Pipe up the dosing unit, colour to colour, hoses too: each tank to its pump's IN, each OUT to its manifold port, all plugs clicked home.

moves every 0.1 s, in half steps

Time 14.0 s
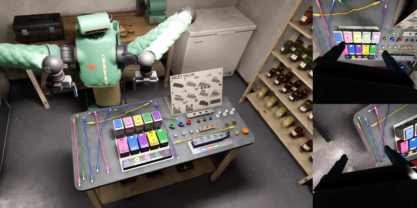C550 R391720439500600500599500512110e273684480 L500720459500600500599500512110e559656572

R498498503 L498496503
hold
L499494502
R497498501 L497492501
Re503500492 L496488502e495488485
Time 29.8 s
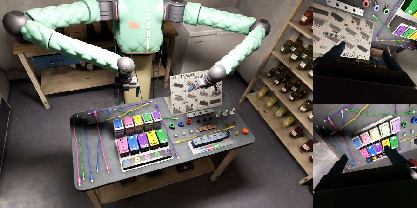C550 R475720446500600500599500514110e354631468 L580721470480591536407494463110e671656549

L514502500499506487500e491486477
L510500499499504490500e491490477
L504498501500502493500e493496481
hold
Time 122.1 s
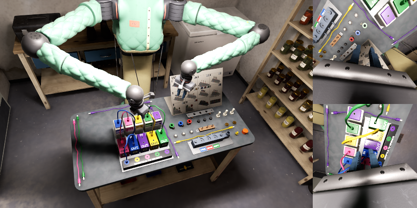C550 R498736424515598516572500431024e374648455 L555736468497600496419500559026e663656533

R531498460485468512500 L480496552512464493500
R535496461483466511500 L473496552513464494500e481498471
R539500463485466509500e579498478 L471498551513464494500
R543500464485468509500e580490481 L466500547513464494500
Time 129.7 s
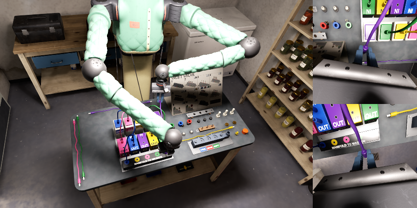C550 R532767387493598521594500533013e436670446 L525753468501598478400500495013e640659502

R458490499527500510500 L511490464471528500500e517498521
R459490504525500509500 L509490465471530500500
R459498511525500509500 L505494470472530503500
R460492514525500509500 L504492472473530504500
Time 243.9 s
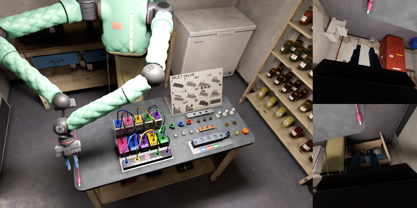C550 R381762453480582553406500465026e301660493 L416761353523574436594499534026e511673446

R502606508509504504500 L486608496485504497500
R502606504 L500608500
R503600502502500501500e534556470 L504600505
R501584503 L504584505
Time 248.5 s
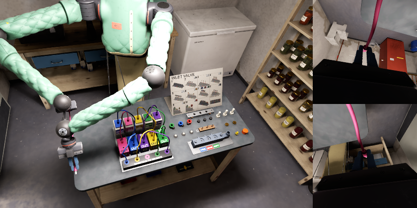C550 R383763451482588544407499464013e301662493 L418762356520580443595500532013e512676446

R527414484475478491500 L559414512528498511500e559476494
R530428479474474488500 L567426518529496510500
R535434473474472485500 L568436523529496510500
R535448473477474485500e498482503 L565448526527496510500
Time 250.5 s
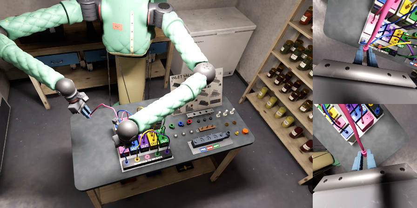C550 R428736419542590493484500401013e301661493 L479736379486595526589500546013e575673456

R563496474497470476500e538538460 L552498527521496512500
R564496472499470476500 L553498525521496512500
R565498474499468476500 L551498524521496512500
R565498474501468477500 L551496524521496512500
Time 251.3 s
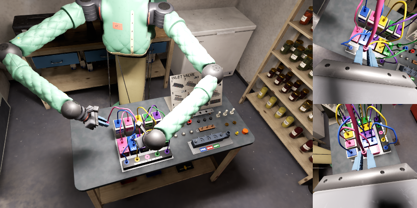C550 R454736407567571521529501404013e318680478 L499736388469580551586500551013e590681464

R566500479505470482500e586550449 L543500519517496511500
R564508482505472484500e592552451 L538512518515496510500
R559522484507474486500e595556454 L534526518513496509500
R548536489505478489500e587552462 L527542513508496505500
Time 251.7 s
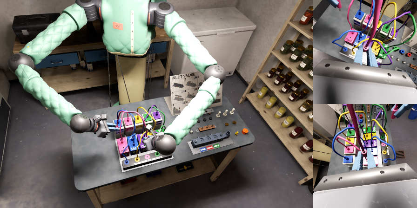C550 R467739403569562537547500412013e334689469 L507740391462572558584501554013e594685467

R537548491503482492500 L521556509505496503500
R525554495501488498500 L513564506503498502500
R514556497500492500500 L507568507e469534489
R507558500 L503568507
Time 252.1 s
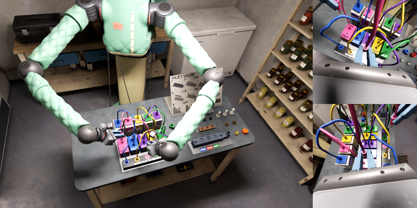C550 R472751402566560544555500416013e344696466 L510753392460570559583501555013e595691469

R502558501 L499564504
R501558503 L498570503
R499558502 L499568502
R499558502 L499570502
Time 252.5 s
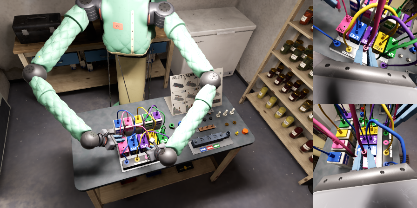C550 R473763402566561544555500416013e348703466 L510768392461571559583501555013e592697469

R498558503 L499568502
R498554503e534530496 L496562502
R498546503 L499554502
R498536503 L498544503
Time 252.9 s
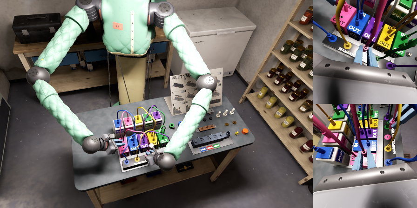C550 R473774402566561544555500416013e350708467 L510781392461571559583501555013e588704469

R498526503 L498532503
R497514501 L496518502
R497508501 L499508502
hold
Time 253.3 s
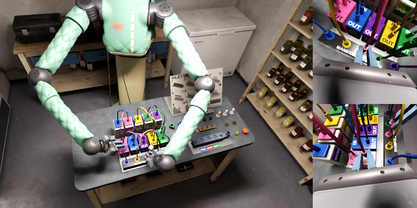C550 R473778402566561544555500416013e351710468 L510785392461571559583501555013e586706469

L499498502
R498498503 L498498503
L498498503
hold
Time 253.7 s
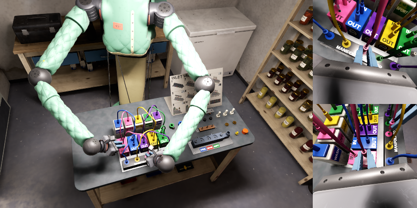C550 R473778402566561544555500416013e351711468 L510786392461571559583501555013e586706469

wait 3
R496496502 L496496502
hold
R496496502 L496496502
R496496502
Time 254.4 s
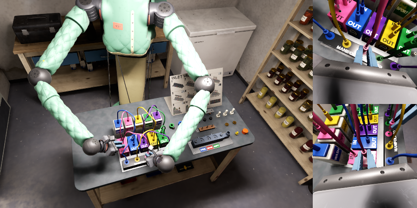C550 R472778402566561544555500416013e351710468 L510785392461571559583501555013e586706469

hold
hold
R498502503501498498500 L496502502
R499506504502498497500 L496508502e467508485
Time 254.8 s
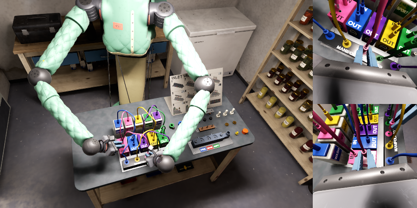C550 R472778402566560544555500417013e351711468 L509786392461571559583501555013e586707469

R501508503 L496512502e465506484
R499508502 L497510501e466510487
R499506502 L497506501
R498508503 L498508503
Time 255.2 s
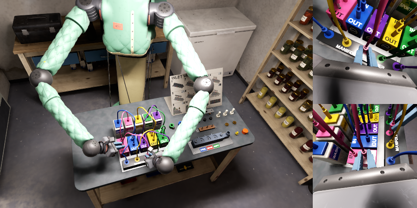C550 R472780402567559545556500417013e352713468 L509789391461571559583501555013e584707468

R498508503 L498508503
R498510503 L498510503
L498510503
hold
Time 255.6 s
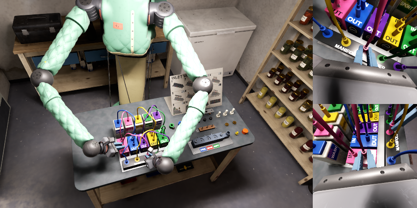C550 R472782402567559545555500417013e353714468 L509790392460570559583501555013e583708468

hold
R498512503 L499512502
R498520503 L498520503
R498526503 L498524503
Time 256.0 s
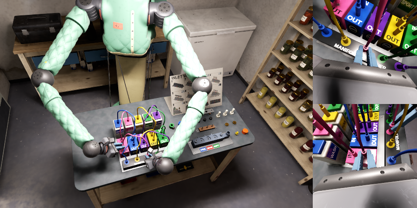C550 R472783402567559545555500417013e354714468 L509791392460570559584501555013e582709468

R498524503 L498524503
R498530503 L498530503
R498534503 L498534503
R498538503 L498532503
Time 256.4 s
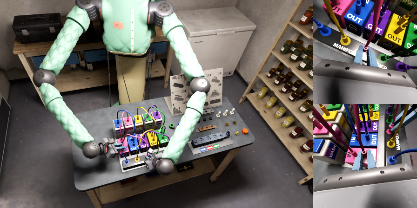C550 R472783402568557545556499417013e355716468 L509793392460570560584501555013e580710467

R498540503 L498534503
R498536503 L498538503
R498538503 L498540503
R498540503 L498542503
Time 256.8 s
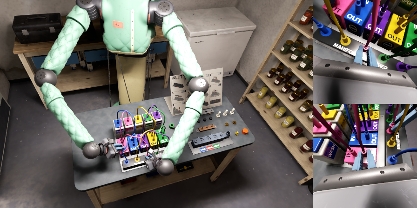C550 R472784402569557545556499417013e357717468 L509793392459569560584502555013e578711467

R499538504 L498540503
R498524503 L498524503
R498508503 L498506503
R498500503 L498498503
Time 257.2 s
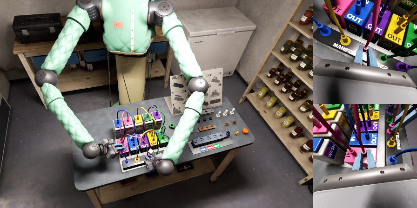C550 R472784402568557546556500417013e357717468 L509793392460569561584501555013e578711467

R498494503 L498494503
L498492503
hold
hold
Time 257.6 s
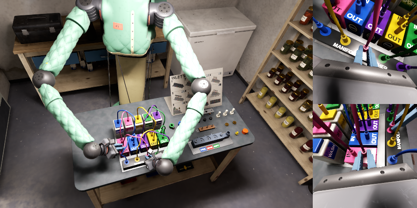C550 R473784402567558546556501417013e355716468 L509793392461570560584500555013e582710468

R497492508500500500500 L498492506500500500500
hold
hold
hold
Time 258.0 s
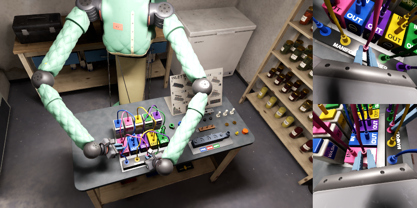C550 R473785402567559545556501417013e353715469 L509793392461570560584500555013e583709468

R498492506501500498510 L498492506500500500510
hold
hold
hold
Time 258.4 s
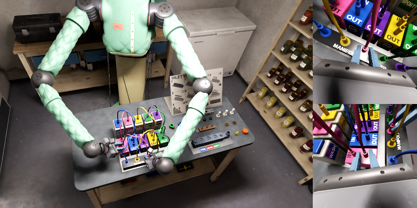C550 R473783402567558545556500417023e353715469 L509792392460570559584501555023e584709469

R496496499500500500500 L498496499500500500500
R493484493497500501500 L500482493497500501500
R488466490 L505462489
R487448491499500502500 L508442488498500499500
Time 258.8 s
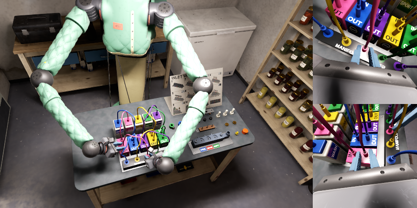C550 R472781401567559545556500417023e352713468 L510788391460570559584501555023e584707468

R484436495 L505430492
R482430495 L507424490
R480434494500500500527 L508426491500500500527
R484432492 L507426490
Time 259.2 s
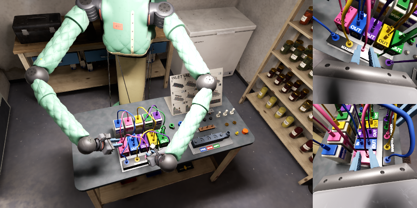C550 R468768399567560545556500417023e348707468 L512774388460571559584501555029e588701468

R486434493 L507426490
R487432494e503472488 L505426492
R489432495e507472486 L503428495
R491430496e506470487 L502424497
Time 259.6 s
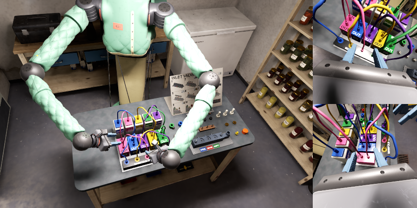C550 R466755397567560545555500417050e345700467 L513760386460571559584501555050e590695467

R491430499e507476490 L504422498e487468487
R491432503500502500500e505480492 L502424501500498500500e488470485
R491432503e503476492 L501424503
R491432506500502500500e503476492 L501426506500498500500
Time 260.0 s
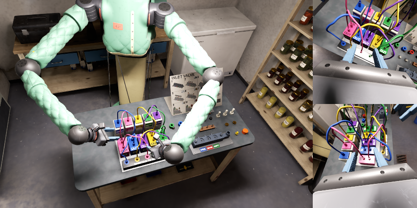C550 R465741397567560544555500416050e341694466 L514745386460571558583501556050e593688467

R490430508500502500500 L501424506498496499500
R489430509499504502500 L502424508498494499500
R485428512498506503500 L502418511498492499500
R479418517498508503500 L505410515497490498500
